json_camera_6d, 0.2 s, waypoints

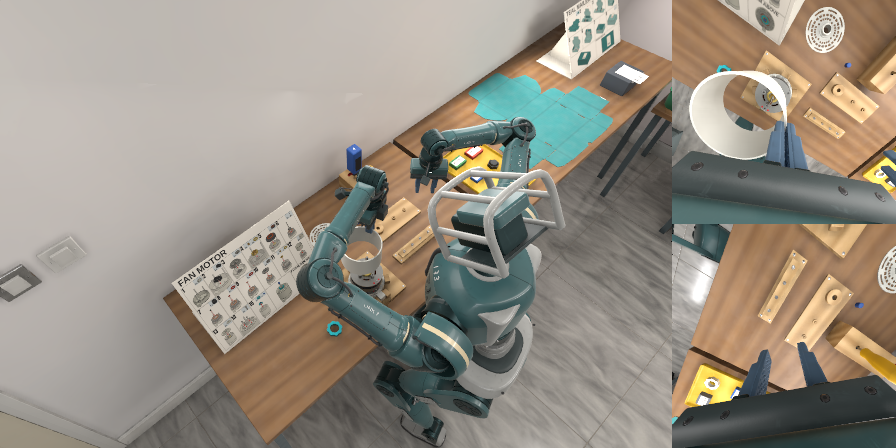R 290 -115 1475, 4 58 82, -100 -4 7, 38. L 98 11 1296, 4 58 81, 47 -73 50, 2. Base. Camera 2147, -4 -57 -82
{"right": {"position": [0.290, -0.115, 1.475], "rotation": [-0.071, 0.816, -0.574, -0.997, -0.037, 0.070], "gripper": 0.038}, "left": {"position": [0.098, 0.011, 1.296], "rotation": [-0.883, -0.359, 0.302, 0.467, -0.731, 0.497], "gripper": 0.002}, "base": [0.000, 0.000, 0.000]}

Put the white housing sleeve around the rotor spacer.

{"right": {"position": [0.290, -0.115, 1.475], "rotation": [-0.071, 0.815, -0.575, -0.997, -0.038, 0.069], "gripper": 0.038}, "left": {"position": [0.116, 0.019, 1.338], "rotation": [-0.879, -0.367, 0.303, 0.474, -0.733, 0.488], "gripper": 0.000}, "base": [0.000, 0.000, 0.000]}
